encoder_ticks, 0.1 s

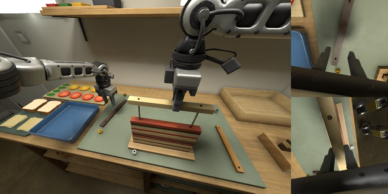R joints 121 34 -96 113 -62 90 -2, 351 -94 301, 0 0 -100, -98 18 0, 23. L joints 100 28 -119 65 -71 73 9, 565 214 120, 0 0 -100, -40 -92 0, 43. Torso joints 466. Base. Head 0 38. Camera 127 0 502, 79 0 -61, 0 -100 0
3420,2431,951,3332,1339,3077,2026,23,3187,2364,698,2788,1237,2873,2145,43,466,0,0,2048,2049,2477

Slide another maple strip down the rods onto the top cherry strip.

3414,2438,947,3338,1330,3072,2024,0,3187,2363,698,2788,1237,2873,2146,43,466,0,0,2048,2049,2477
